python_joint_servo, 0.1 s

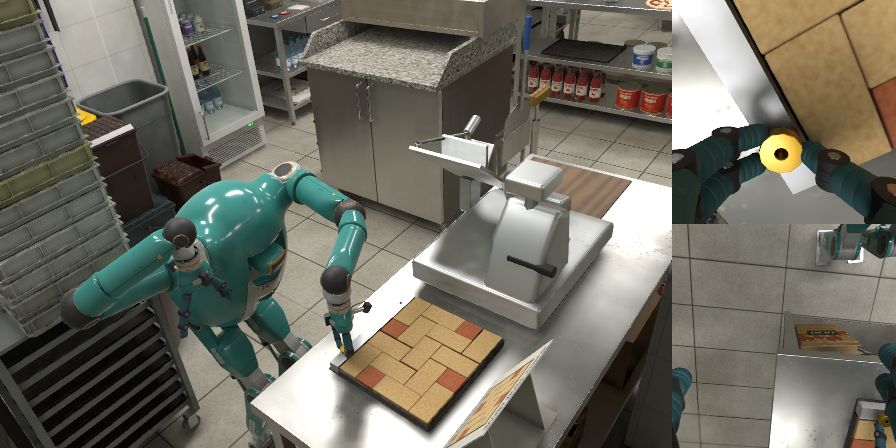R joints 134 118 -66 128 131 -115 -40, 271 -359 262, 0 0 -100, 0 100 0, 126, tips 0 -75 146, 12 74 147, -12 74 147. L joints 119 10 -72 55 -89 93 29, 513 -147 53, 0 0 -100, 76 -65 0, 21, tips 0 19 145, 12 -19 146, -12 -19 146. Torso joints 403. Base. Camera 1203 -1008 1190, -51 66 -56, 83 54 -12
right.servo_j([2.338, 2.051, -1.145, 2.234, 2.288, -2.006, -0.700])
right.gripper.move(0.126)
right.move_thumb(0.000, -0.075, 0.146)
right.move_index(0.012, 0.074, 0.147)
right.move_middle(-0.012, 0.074, 0.147)
left.servo_j([2.082, 0.180, -1.256, 0.959, -1.557, 1.623, 0.512])
left.gripper.move(0.021)
left.move_thumb(0.000, 0.019, 0.145)
left.move_index(0.012, -0.019, 0.146)
left.move_middle(-0.012, -0.019, 0.146)
torso.move(0.403)
base.move(0.000, 0.000, 0.000)

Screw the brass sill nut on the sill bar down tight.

left.servo_j([2.082, 0.182, -1.258, 0.963, -1.556, 1.623, 0.018])
left.gripper.move(0.007)
left.move_thumb(0.000, 0.011, 0.142)
left.move_index(0.012, -0.013, 0.144)
left.move_middle(-0.012, -0.014, 0.144)
